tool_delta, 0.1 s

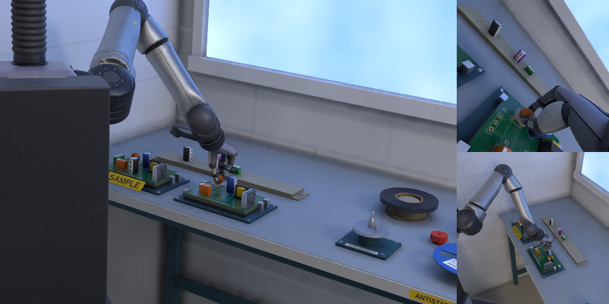R 19 663 1813, 0 100 0, 64 0 77, 0, tips 13 31 103, 15 44 105, 5 38 52, -8 36 47. Base. Camera 715, 2 31 95, 100 -6 0

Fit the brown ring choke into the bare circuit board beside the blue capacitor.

R500500507500500500500t502510497i501490496m500500500r500500500 B500500500
